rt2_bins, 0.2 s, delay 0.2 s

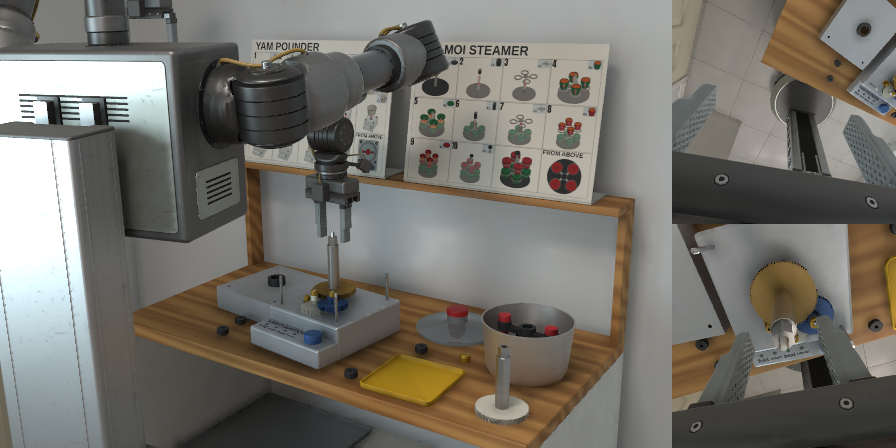R 519 -152 226, 0 0 -100, -34 -94 0, 55. L 559 297 590, 0 0 -100, 0 -100 0, 110. Camera -965 -808 703, 88 39 -27, 39 -92 -3

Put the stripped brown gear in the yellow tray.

0 128 127 113 128 128 128 128 128 128 128 128 128 128 0
